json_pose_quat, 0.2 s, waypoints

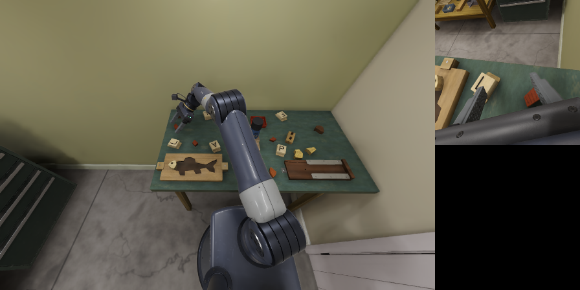R 576 374 68, -35 63 -69, 90 43 -6, 76. Base. Camera 15 154 673, 58 -1 -81, -1 -100 0
{"arm": {"position": [0.576, 0.374, 0.068], "rotation": [0.346, -0.501, -0.772, -0.183], "gripper": 0.076}, "base": [0.000, 0.000, 0.000]}

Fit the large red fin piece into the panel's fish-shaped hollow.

{"arm": {"position": [0.612, 0.373, 0.063], "rotation": [0.316, -0.478, -0.800, -0.178], "gripper": 0.075}}
